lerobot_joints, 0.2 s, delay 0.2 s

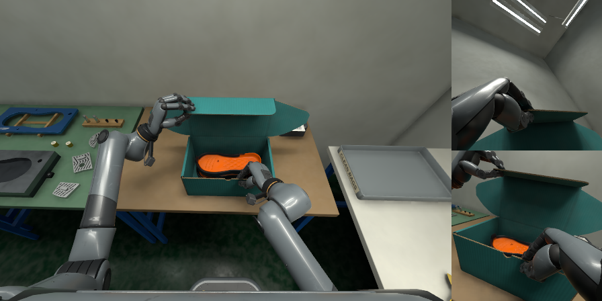R joints -19 16 -34 126 -4 -45 42, 448 -52 137, 20 47 -86, 98 -2 21, 0, tips 17 37 123, 24 51 125, 6 51 124, -13 49 120. L joints 9 14 7 94 130 -58 -79, 586 110 326, 41 -91 -10, -20 1 -98, 0, tips 17 -37 123, 24 -50 124, 6 -54 126, -13 -57 123. Torso joints 762. Base. Head 0 52. Camera 124 0 710, 62 0 -79, 0 -100 0
{"right_j1.pos": -19.5, "right_j2.pos": 15.8, "right_j3.pos": -34.2, "right_j4.pos": 125.6, "right_j5.pos": -4.3, "right_j6.pos": -45.5, "right_j7.pos": 42.5, "right_grip.pos": 0, "right_thumb_x.pos": 16.6, "right_thumb_y.pos": 37.4, "right_thumb_z.pos": 123.2, "right_index_x.pos": 23.8, "right_index_y.pos": 51.0, "right_index_z.pos": 125.1, "right_middle_x.pos": 5.6, "right_middle_y.pos": 50.8, "right_middle_z.pos": 123.5, "right_ring_x.pos": -12.8, "right_ring_y.pos": 49.5, "right_ring_z.pos": 120.4, "left_j1.pos": 9.4, "left_j2.pos": 13.9, "left_j3.pos": 7.3, "left_j4.pos": 94.3, "left_j5.pos": 130.4, "left_j6.pos": -58.3, "left_j7.pos": -78.9, "left_grip.pos": 0, "left_thumb_x.pos": 16.7, "left_thumb_y.pos": -37.2, "left_thumb_z.pos": 122.6, "left_index_x.pos": 23.7, "left_index_y.pos": -49.7, "left_index_z.pos": 123.9, "left_middle_x.pos": 5.6, "left_middle_y.pos": -53.8, "left_middle_z.pos": 125.7, "left_ring_x.pos": -13.5, "left_ring_y.pos": -57.4, "left_ring_z.pos": 122.6, "t1.pos": 762.0, "forward.pos": 0.0, "left.pos": 0.0, "turn_left.pos": 0.0, "pan.pos": 0.1, "tilt.pos": 51.9}

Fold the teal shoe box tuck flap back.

{"right_j1.pos": -19.5, "right_j2.pos": 15.7, "right_j3.pos": -34.2, "right_j4.pos": 125.7, "right_j5.pos": -4.5, "right_j6.pos": -45.5, "right_j7.pos": 42.5, "right_grip.pos": 0, "right_thumb_x.pos": 20.8, "right_thumb_y.pos": 65.9, "right_thumb_z.pos": 109.9, "right_index_x.pos": 21.8, "right_index_y.pos": 31.1, "right_index_z.pos": 116.1, "right_middle_x.pos": 5.6, "right_middle_y.pos": 44.8, "right_middle_z.pos": 120.1, "right_ring_x.pos": -12.8, "right_ring_y.pos": 44.6, "right_ring_z.pos": 117.9, "left_j1.pos": 6.1, "left_j2.pos": 20.9, "left_j3.pos": 2.6, "left_j4.pos": 105.0, "left_j5.pos": 125.7, "left_j6.pos": -44.7, "left_j7.pos": -61.1, "left_grip.pos": 0, "left_thumb_x.pos": 20.7, "left_thumb_y.pos": -64.3, "left_thumb_z.pos": 110.6, "left_index_x.pos": 22.7, "left_index_y.pos": -34.9, "left_index_z.pos": 117.0, "left_middle_x.pos": 5.6, "left_middle_y.pos": -42.5, "left_middle_z.pos": 119.6, "left_ring_x.pos": -13.4, "left_ring_y.pos": -52.7, "left_ring_z.pos": 120.1, "t1.pos": 762.1, "forward.pos": 0.0, "left.pos": 0.0, "turn_left.pos": 0.0, "pan.pos": 0.1, "tilt.pos": 51.9}
